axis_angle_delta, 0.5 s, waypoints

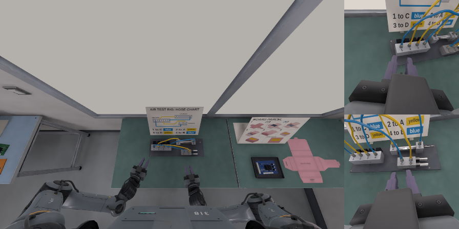R 157 -114 149, 77 11 -62, 14 -99 0, 24. L 202 190 158, 74 -27 -61, -34 -94 0, 24. Base. Head 0 69. Camera 216 0 1046, 36 0 -93, 0 -100 0

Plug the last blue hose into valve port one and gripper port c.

right position: -1.5 -0.2 1.7; rotation: 0.01 -0.98 -0.17 0.6
left position: -1.4 0.6 1.8; rotation: -0.15 -0.98 0.11 0.5
base: 0.0 0.0 0.0
head: 0.1 0.0
